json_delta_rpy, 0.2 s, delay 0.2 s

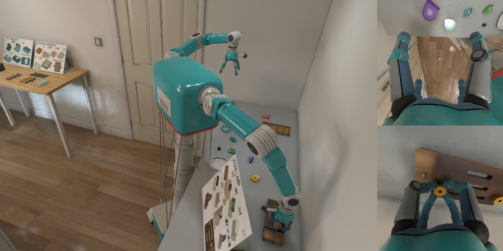R 136 -703 63, 1 1 -100, 98 18 1, 18, tips 0 -17 122, 16 0 122, 0 15 123, -15 0 122. L 423 175 439, 0 0 -100, 0 -100 0, 126, tips 0 73 123, 73 0 123, 0 -73 123, -73 0 123. Base. Camera -541 -1082 1058, 38 73 -57, 89 -45 2

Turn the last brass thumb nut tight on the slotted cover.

{"right": {"position": {"x": 0.2, "y": 0.6, "z": 0.0}, "rotation": {"roll": -0.1, "pitch": 0.1, "yaw": -1.4}, "grip": 0.16, "thumb": {"thumb_x": 0.0, "thumb_y": -9.7, "thumb_z": 4.1}, "index": {"index_x": 13.2, "index_y": 0.5, "index_z": 6.1}, "middle": {"middle_x": -0.5, "middle_y": 13.8, "middle_z": 6.2}, "ring": {"ring_x": -13.4, "ring_y": 0.5, "ring_z": 6.2}}}
